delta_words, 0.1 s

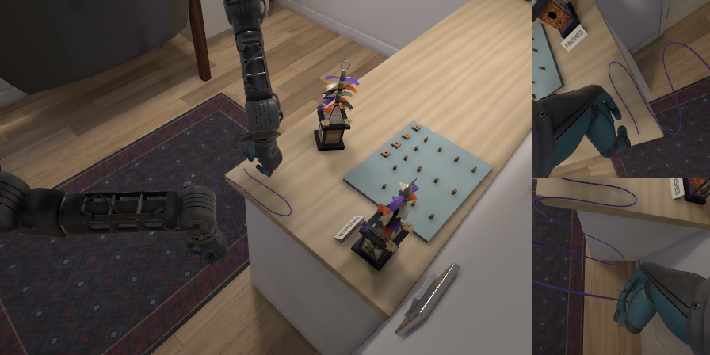R -165 771 362, -59 80 -11, 79 60 13, 0, tips 18 38 106, 19 50 107, 7 45 63, -11 43 55. L -29 729 629, -44 75 49, -67 -64 37, 6, tips 18 -32 106, 18 -62 108, 6 -44 74, -10 -40 66. Base. Camera 1612, 1 79 62, 100 -1 0

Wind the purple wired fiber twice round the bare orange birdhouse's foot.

R right 0t500509495i502491494m500500500r500500500 L down 7 near 3 tipaway 4 ccw 15 tipright 8 open 1t500500500i500500500m500500500r500500500 B500500500
